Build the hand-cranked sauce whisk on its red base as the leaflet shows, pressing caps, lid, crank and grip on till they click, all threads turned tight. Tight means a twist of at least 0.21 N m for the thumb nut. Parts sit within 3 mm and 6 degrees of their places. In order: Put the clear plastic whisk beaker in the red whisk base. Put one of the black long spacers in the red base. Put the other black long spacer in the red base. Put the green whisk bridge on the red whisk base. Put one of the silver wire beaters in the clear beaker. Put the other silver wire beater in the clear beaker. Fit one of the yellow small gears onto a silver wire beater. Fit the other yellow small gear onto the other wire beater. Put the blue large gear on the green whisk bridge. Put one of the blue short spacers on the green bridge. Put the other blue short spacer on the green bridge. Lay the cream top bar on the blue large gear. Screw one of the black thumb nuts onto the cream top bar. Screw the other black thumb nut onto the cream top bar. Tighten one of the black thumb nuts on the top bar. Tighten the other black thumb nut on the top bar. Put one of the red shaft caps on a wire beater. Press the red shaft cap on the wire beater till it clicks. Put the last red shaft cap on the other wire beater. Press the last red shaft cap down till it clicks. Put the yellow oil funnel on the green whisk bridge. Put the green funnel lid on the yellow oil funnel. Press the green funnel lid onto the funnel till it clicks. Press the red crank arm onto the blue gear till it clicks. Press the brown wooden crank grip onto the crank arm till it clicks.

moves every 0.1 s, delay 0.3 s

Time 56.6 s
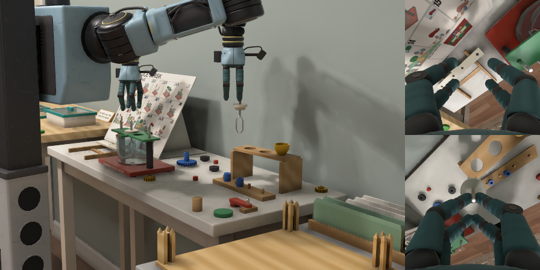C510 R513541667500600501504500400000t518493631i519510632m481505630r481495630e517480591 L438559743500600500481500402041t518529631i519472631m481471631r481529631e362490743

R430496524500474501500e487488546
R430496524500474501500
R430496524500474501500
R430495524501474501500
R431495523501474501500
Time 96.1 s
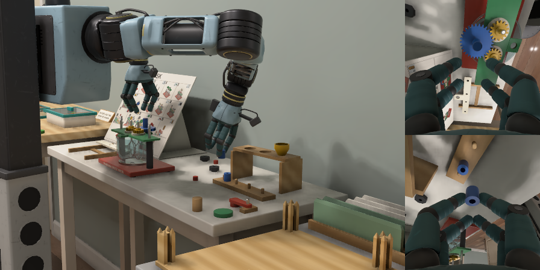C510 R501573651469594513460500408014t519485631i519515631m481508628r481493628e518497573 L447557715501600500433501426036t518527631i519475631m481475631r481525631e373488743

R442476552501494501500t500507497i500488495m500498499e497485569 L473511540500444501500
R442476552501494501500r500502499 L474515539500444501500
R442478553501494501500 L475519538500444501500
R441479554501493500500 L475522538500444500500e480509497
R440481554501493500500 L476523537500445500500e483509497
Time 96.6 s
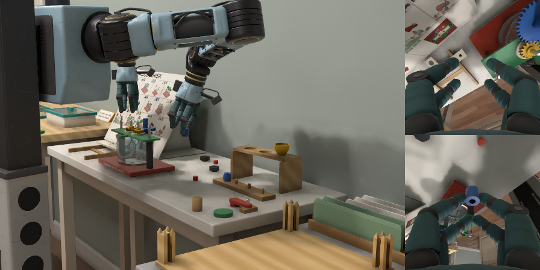C510 R478563672469594510468500405014t519485631i519515631m481508628r481494628e519491596 L436560733502600500503499400038t518527631i519473631m481473631r481527631e360491743

R440482554501494501500 L476523537500445500500e486508497
R440485554501494501500 L476523537500444501500e487507497
R441486553502494501500 L476523536500444501500
R443488551502495500500 L476522536501444501500
R449490546502495501500 L476523536501444501500
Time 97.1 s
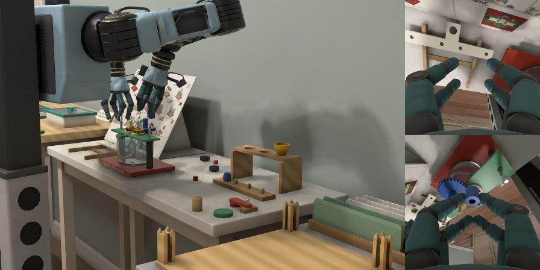C510 R450554698468594506479499402013t519485630i519515631m481508628r481494627e504488633 L424570752501600499583499445038t518527631i519473631m481473631r481527631e349496741

R461497535 L477522536501445501500
R474504522501498501500 L478522534501448500500
R488511511 L484523525501461500500
R496515504 L490522515501475500500
R500512500 L496515506
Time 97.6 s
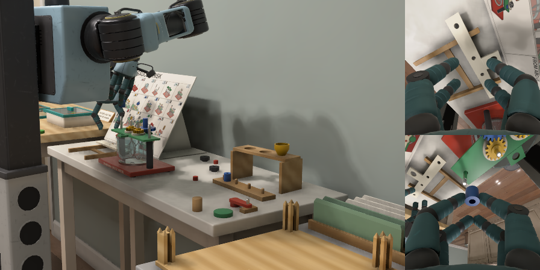C510 R427550718467594504487499401013t519485630i519515631m481508628r481494627e484491651 L413581769500600499596500528038t518527631i519473631m481473631r481527631e347500740

R500506498501500500500 L498507501501496500500
hold
hold
R500499499
hold
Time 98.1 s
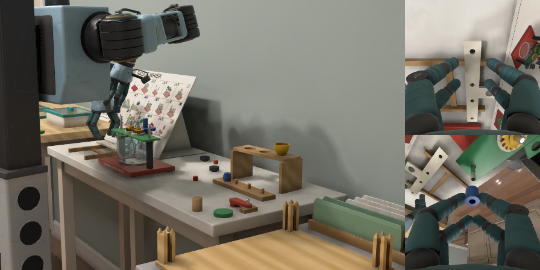C510 R425555720467594504487500401013t519485630i519515631m481508628r481494627e482493652 L409589775500600500583500555038t518527631i519473631m481473631r481527631e348502741

hold
hold
hold
R500499497 L501498498
R501499496 L501498497
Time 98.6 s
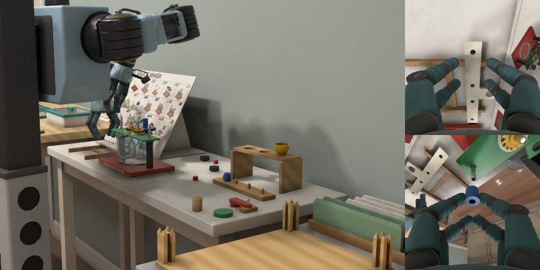C510 R425555720467594504487500401013t519485630i519515631m481508628r481494627e482493652 L409589775500600500583500555038t518527631i519473631m481473631r481527631e347502741

hold
hold
hold
R505501498
R509503497499500500500
R510505497
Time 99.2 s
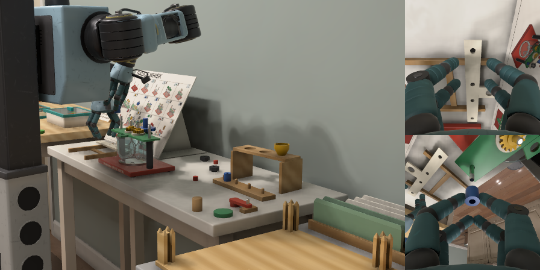C510 R426555720467594504487500401013t519485630i519515631m481508628r481494627e483493652 L409588774500600500583500555038t518527631i519473631m481473631r481527631e347502741

R507506498
R503507498
R500508498 L500499499
R500509498
R500509499
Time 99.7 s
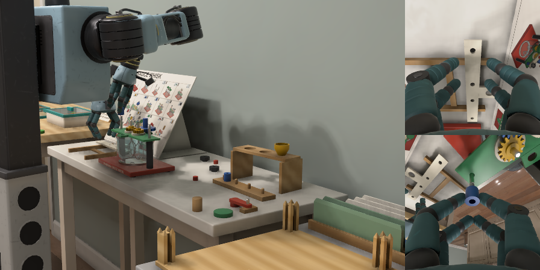C510 R429557720467594503487499401013t519485630i519515631m481508628r481494627e484494651 L409588774500600500583500555038t518527631i519473631m481473631r481527631e347502741

R500509499
R500509498
hold
R500503498
hold
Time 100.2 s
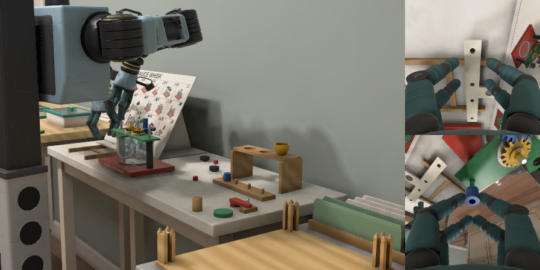C510 R429562720467594503487499401013t519485630i519515631m481508628r481494627e484496652 L409588774500600500583500555038t518527631i519473631m481473631r481527631e348502741

hold
hold
R500507498
R500514498
R500516499
R500513499
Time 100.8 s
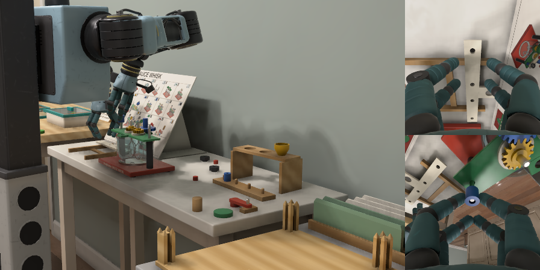C510 R429563719467594503487499401013t519485630i519515631m481508628r481494627e484497652 L409588774500600500583500555038t518527631i519473631m481473631r481527631e348502741

R500507499
R500503498
hold
hold
hold
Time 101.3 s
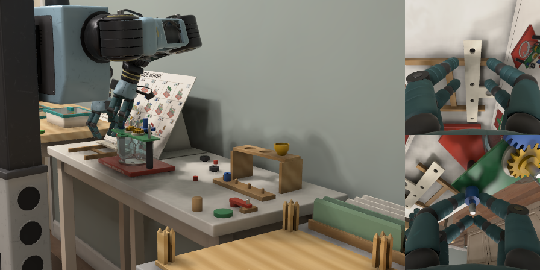C510 R429568720467594503487499401013t519485630i519515631m481508628r481494627e483500652 L409588774500600500583500555038t518527631i519473631m481473631r481527631e348502741

R500499499t500503499i500494498m500499500r500501500
R500496499t500499500i500499500m500501500r500501500
R500492498t500498500i500502500m500502500r500498500
R500487498t500496500i500504500m500504500r500496500
R501475497500498500500t500494500i500507499m500508501r500490501
R504466495501496500500i500506499m500510502r500488502
R512470487502491498500i500504500m500509503r500489503
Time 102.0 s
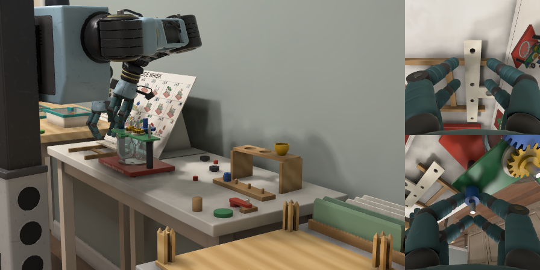C510 R429567720467594503487499401016t519483631i519516631m481509628r481494628e484499652 L409588774500600500583500555038t518527631i519473631m481473631r481527631e348502741

R522481479503487497500m500507502r500492502
R536492466504480495500r500495502
R547496457504474495500e539490467
R555499449504469494500e541491461
R558502446504467494500r500499500e540494456
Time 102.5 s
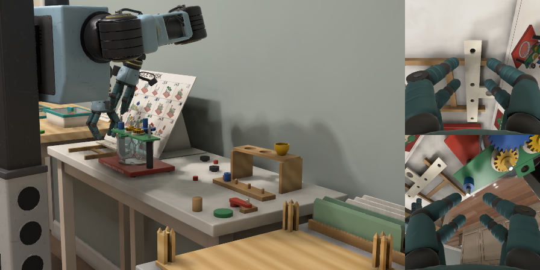C510 R434556715469595502499502400029t519477631i519522631m481520630r481480630e491492646 L409588774500600500583500555038t518527631i519473631m481473631r481527631e348502741

R558505445503467494500
R559507445503467494500
R558511445502466495500
R558516445501466495500
R557521446500466495500
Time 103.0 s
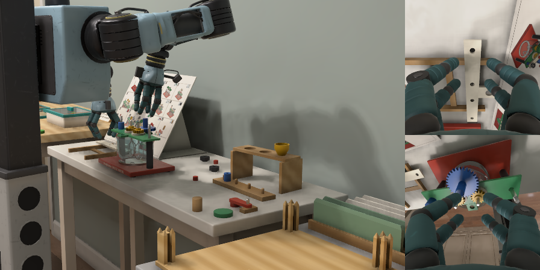C510 R458556693477597497544508411029t519477631i519523631m481522631r481478631e509490626 L410588774500600500583500555038t518527631i519473631m481473631r481527631e347502741

R556525447500466495500e515507452
R556528448499466496500
R556529448498466496500
R556530448498466497500
R554530449497466497500
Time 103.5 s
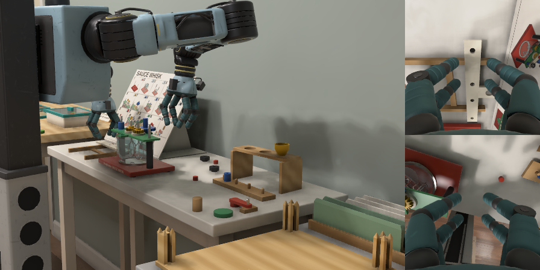C510 R484565670488599491583505444029t519477631i519523631m481522631r481478631e519493603 L410588774500600500583500555038t518527631i519473631m481473631r481527631e348502741

R550528452497469498500
R543525459497473498500e498506472
R531524470498481498500
R518523482498489499500
R507516492499495499500
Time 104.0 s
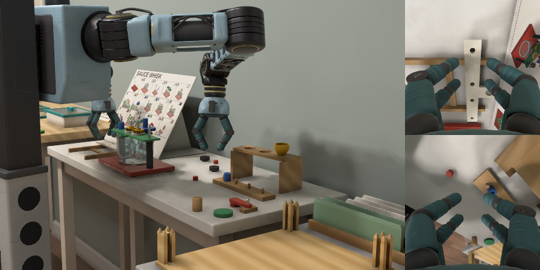C510 R508577649497599485600502491029t519477631i519523631m481522631r481478631e520498584 L410588774500600500583500555038t518527631i519473631m481473631r481527631e348502741

R502508497
hold
hold
hold
hold
